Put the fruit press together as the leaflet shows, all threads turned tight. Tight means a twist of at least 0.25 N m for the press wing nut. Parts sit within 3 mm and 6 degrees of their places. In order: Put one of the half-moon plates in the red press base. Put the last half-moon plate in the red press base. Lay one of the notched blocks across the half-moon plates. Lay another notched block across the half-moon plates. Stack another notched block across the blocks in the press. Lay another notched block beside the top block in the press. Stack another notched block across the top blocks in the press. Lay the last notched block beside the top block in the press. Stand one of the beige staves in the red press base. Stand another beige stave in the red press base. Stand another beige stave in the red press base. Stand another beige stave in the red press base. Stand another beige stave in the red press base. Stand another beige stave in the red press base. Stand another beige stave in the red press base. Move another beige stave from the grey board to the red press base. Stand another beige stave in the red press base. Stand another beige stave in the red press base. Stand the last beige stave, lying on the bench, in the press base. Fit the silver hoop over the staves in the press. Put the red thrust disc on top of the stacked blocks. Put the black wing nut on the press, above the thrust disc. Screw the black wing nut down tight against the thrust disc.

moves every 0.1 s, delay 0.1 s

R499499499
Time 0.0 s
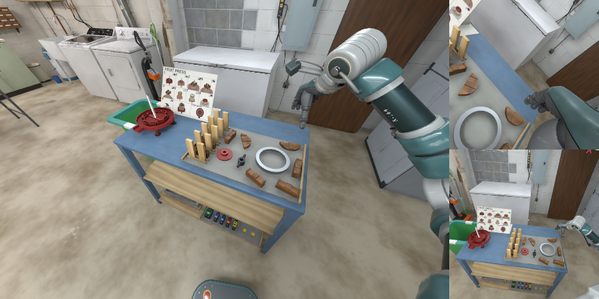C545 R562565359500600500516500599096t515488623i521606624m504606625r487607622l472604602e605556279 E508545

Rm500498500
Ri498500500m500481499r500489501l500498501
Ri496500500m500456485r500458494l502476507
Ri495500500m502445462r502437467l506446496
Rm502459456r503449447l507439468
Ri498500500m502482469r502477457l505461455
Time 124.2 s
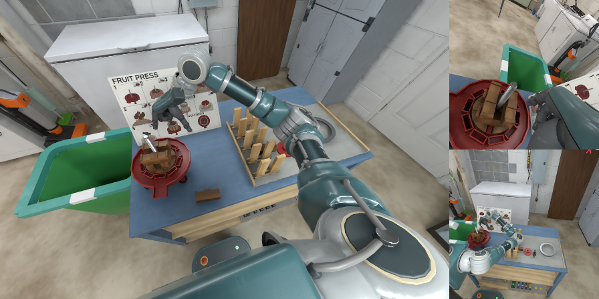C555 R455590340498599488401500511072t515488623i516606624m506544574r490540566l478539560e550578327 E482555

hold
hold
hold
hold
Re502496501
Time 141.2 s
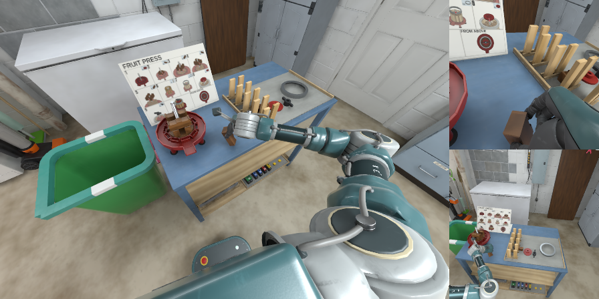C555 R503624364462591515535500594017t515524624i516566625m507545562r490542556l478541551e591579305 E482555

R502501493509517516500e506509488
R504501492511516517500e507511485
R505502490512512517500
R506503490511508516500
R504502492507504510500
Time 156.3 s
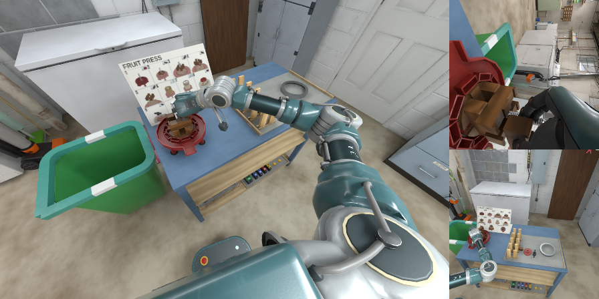C555 R460598371469565570408500460020t514528624i523563625m504563625r490543556l478542551e572572321 E482555

R500501498500501503500
R499503496500502506500
R498505495500502508500
R498504496500501508500
R498504496500501508500
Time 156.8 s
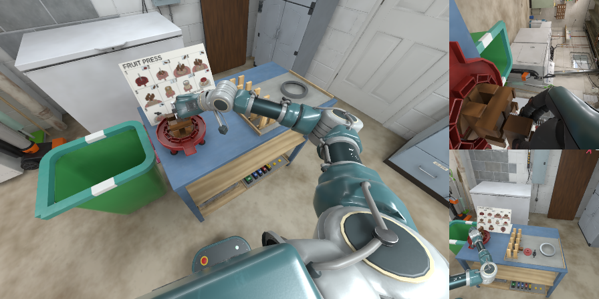C555 R460599371466563570408494462020t514528624i523563625m504563625r490543556l478542551e573574320 E482555

R499504497500501507500
R499505497500501505500
R499506498
R500504499
R501502499
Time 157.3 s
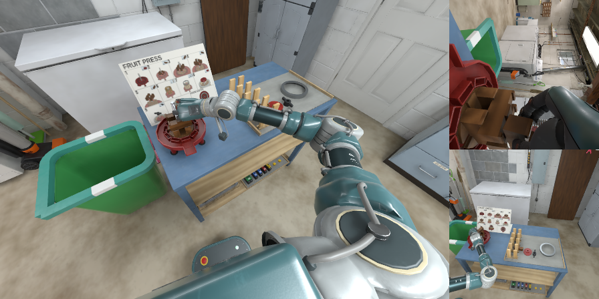C555 R459601370461559571408484463020t514528624i523563625m504563625r490543556l478542551e575578317 E482555

R501500499501500498500
R499500498503500495500
R497500498504500493500
R497501497503500493500
R497500497503501495500
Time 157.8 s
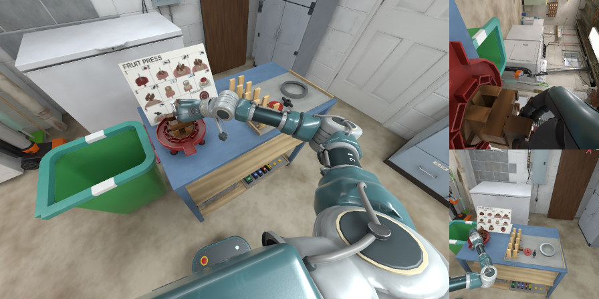C555 R460602370465559572408491463020t514528624i523563625m504563625r490543556l478542551e574578318 E482555

R497500497502501497500
R497500497
R497500498500501499500
R498501498
R499502498
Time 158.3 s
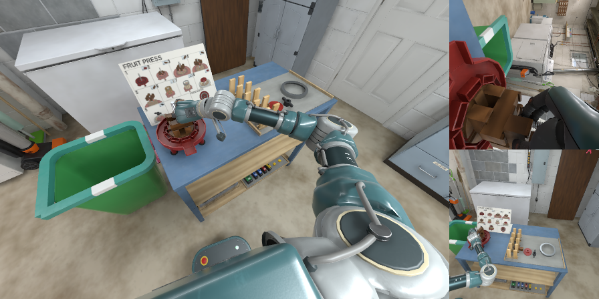C555 R459603370469559574407497464020t514528624i523563625m504563625r490543556l478542551e572579319 E482555

hold
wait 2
R499500499
R499499499
R498499499
R497499499
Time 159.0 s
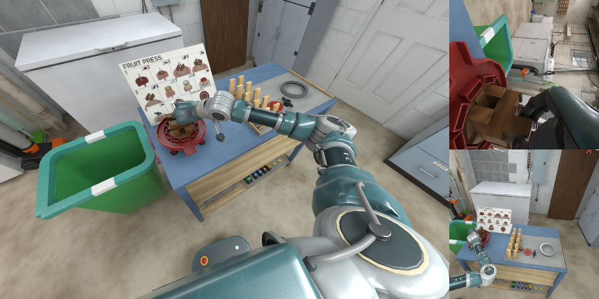C555 R459603370469559574407497464020t513528624i523563625m504563625r490543556l478542551e572579319 E482555

hold
R497499499t502527490i499486495m501486493
Rt501510498i500495499m501495498
Rt500499500i500501500m499500500
Rt500499500i499502500m499501500
